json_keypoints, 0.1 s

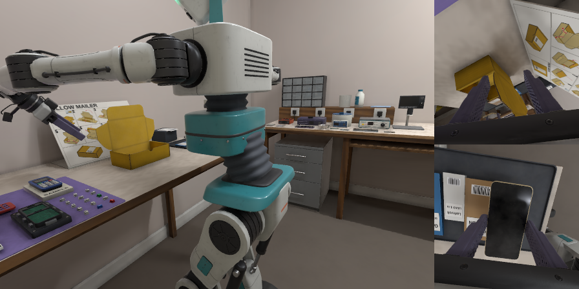R 317 -343 95, 1 0 -100, -100 1 -1, 71. L 610 208 157, 0 -71 -71, 94 -24 25, 64. Base. Camera -343 623 300, 55 -80 -23, -83 -56 -4
{"right": {"points": [315.6, -343.7, 214.5, 362.1, -343.9, 95.0, 271.4, -342.7, 94.1]}, "left": {"points": [609.7, 293.2, 241.7, 649.2, 198.1, 167.1, 570.5, 218.6, 146.5]}, "base": [0.0, 0.0, 0.000]}

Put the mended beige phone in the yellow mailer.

{"right": {"points": [361.8, -306.0, 226.5, 406.2, -306.4, 107.4, 322.5, -306.0, 105.6]}, "left": {"points": [610.3, 293.3, 241.1, 649.7, 198.3, 166.5, 571.0, 218.7, 146.0]}}
